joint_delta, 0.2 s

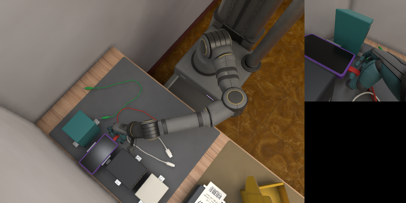R joints -55 81 -86 95 60 45 71, 591 -81 42, 45 0 -89, -1 -100 0, 10, tips 15 23 90, 15 56 91, 5 37 62. Torso joints 517. Base. Camera 649 143 1158, -24 -18 -96, -64 77 1

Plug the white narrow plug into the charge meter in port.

R492500489512507506489501t500499500i500500500m500500500 B500500500
